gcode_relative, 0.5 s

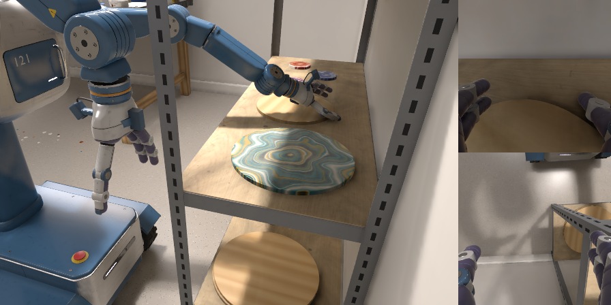R 546 -225 710, 0 0 -100, 0 100 0, 126, tips 0 -75 146, 12 74 147, -12 74 147. L 870 432 631, 80 45 -40, 34 -89 -31, 106, tips 0 62 145, 12 -61 146, -12 -61 146. Camera 853 -623 1041, -25 82 -51, 95 30 0

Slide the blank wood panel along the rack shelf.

T2 G91 G1 X-65.8 Y31.1 Z-0.1 A-2.7 B5.3 C-1.2 S105.6
